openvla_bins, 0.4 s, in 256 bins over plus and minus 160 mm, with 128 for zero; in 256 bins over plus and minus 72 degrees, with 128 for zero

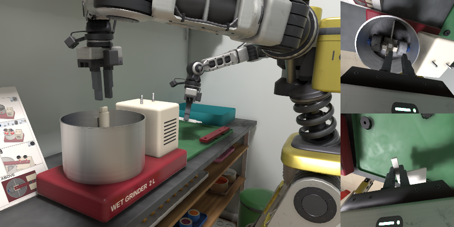R 68 18 1110, -18 98 4, 9 -2 100, 13. L -174 -50 689, 1 97 25, 52 -22 83, 25. Base. Camera 348, 3 -98 -20

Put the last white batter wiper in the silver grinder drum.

117 91 67 119 79 145 0 186 98 186 153 132 113 83 128 128 128
